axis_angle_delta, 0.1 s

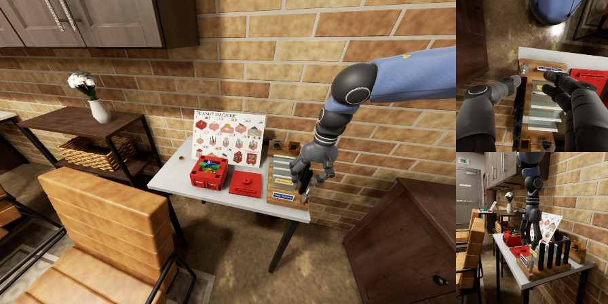R 561 -280 142, 0 0 -100, 13 99 0, 42, tips 0 -33 176, 15 31 178, -15 31 178. Base. Head 4 37. Camera 135 -8 586, 80 6 -60, 7 -100 -1

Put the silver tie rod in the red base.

position: -0.3 -1.7 -1.1; rotation: -0.18 -0.03 -0.98 2.5; gripper: 4.2; thumb: 0.0 0.0 0.1; index: 0.0 0.0 0.0; middle: 0.0 0.0 0.1
base: 0.0 0.0 0.0
